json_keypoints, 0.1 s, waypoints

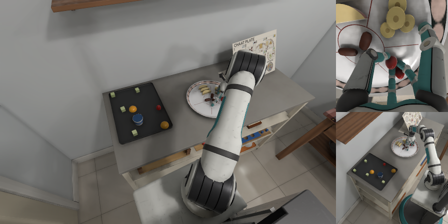R 499 -489 862, 0 0 -100, -89 -45 0, 25, tips 0 -21 146, 89 -29 145, 12 15 147, -13 17 146, -94 -30 143. Base. Camera 10 152 1640, 55 -26 -79, -43 -90 0
{"arm": {"points": [499.1, -489.0, 981.6, 518.9, -478.7, 861.6, 479.0, -499.1, 861.6], "thumb": [0.0, -20.7, 146.1], "index": [88.9, -29.1, 145.4], "middle": [11.8, 15.0, 146.6], "ring": [-12.6, 17.3, 146.1], "little": [-94.4, -30.4, 143.4]}, "base": [0.0, 0.0, 0.000]}

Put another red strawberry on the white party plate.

{"arm": {"points": [498.8, -489.1, 982.2, 512.0, -482.2, 862.2, 485.4, -495.7, 862.2], "thumb": [0.0, -10.6, 140.9], "index": [89.4, -29.4, 145.2], "middle": [7.1, 7.5, 142.6], "ring": [-7.6, 10.4, 142.2], "little": [-95.2, -30.7, 142.8]}, "base": [0.4, 0.1, 0.000]}
